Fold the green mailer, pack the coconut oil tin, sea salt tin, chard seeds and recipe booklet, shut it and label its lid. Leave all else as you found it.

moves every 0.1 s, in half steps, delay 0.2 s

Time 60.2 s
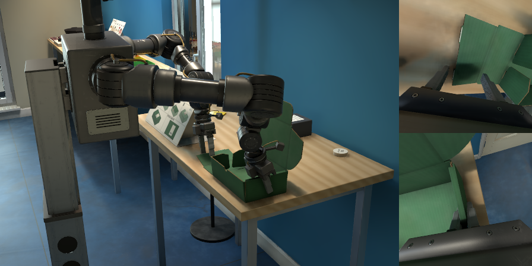C521 R553685592532594515540501408009e539587530 L505687674510597478539476411075e472584732

L516434471497500500500
R501522504 L522408459490502497500
L527404449487500495500
L533410440483500493500
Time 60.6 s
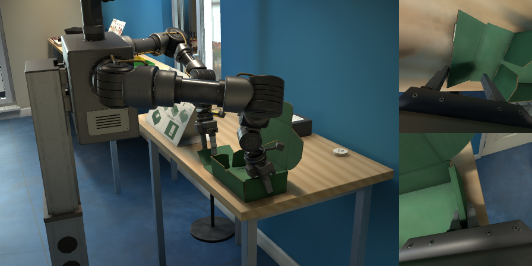C521 R553685592532594515540501408009e539587531 L507677667510597476539474411075e474578729

L537420432481500491500
L546434423480502485500e511474487
L555448419480502480500
L566464413483502473500
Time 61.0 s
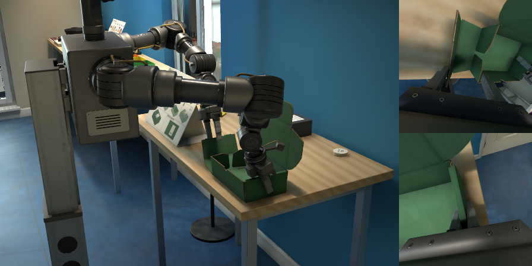C521 R553685592532594515540501408009e539587531 L513661655516592466536462415075e475571728

L567474422486502470500
L547478473493502470500
L521480539501500474500
L511490598513498473500
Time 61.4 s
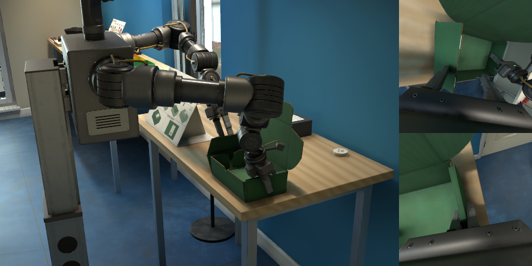C521 R553685592532594515540501408009e539587531 L524654641532585458527449418075e479573724

L512506627519498472500e431502569
L495520637519498482500e419508573
L469528635514498495500e406510575
L448542633511496505500e396514572
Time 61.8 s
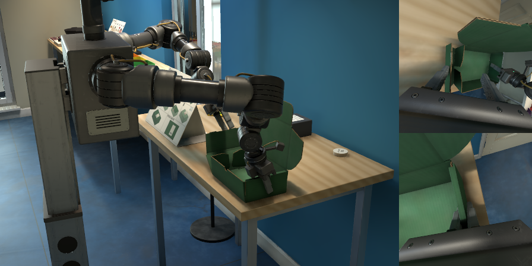C521 R553685592532594515540501408009e539587530 L525654662546582467520454413075e466573737

L444556631512494506500e403522560
L451576614512494506500e425530544
L464590590513494505500
L480590554512496506500
